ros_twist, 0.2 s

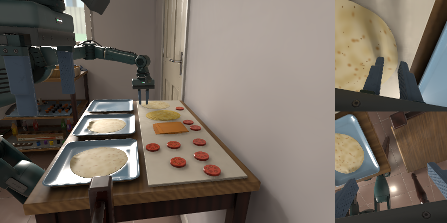R 384 -290 232, -1 0 -100, 0 -100 0, 110. L 475 425 26, 1 0 -100, -99 -14 -1, 24. Base. Camera 546 -599 310, 5 95 -31, 100 -4 3

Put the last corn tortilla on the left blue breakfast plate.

right_twist: {linear: {x: 0.000, y: 0.000, z: 0.000}, angular: {x: 0.00, y: 0.00, z: 0.00}}
right_gripper: {position: 0.110}
left_twist: {linear: {x: -0.003, y: 0.000, z: -0.033}, angular: {x: 0.00, y: 0.00, z: 0.00}}
left_gripper: {position: 0.024}
cmd_vel: {linear: {x: 0.000, y: 0.000}, angular: {z: 0.00}}
